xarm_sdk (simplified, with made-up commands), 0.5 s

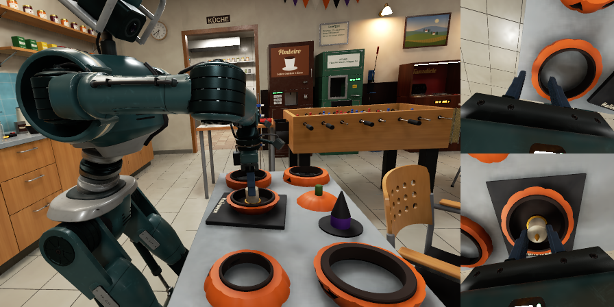R 392 0 70, 3 2 -100, 1 -100 -2, 36. L 377 311 78, 0 0 -100, 0 -100 0, 46. Base. Camera 410 -699 350, -10 97 -24, 99 9 -6
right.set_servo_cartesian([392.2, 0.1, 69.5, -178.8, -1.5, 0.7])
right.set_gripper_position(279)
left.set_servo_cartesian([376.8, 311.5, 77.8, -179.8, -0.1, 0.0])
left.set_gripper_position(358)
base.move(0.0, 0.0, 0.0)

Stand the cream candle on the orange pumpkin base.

right.set_servo_cartesian([393.5, 0.9, 68.3, -179.8, 0.7, -0.1])
right.set_gripper_position(418)
left.set_servo_cartesian([376.7, 311.5, 77.5, -179.8, -0.1, 0.0])
base.move(-0.1, 0.0, 0.0)
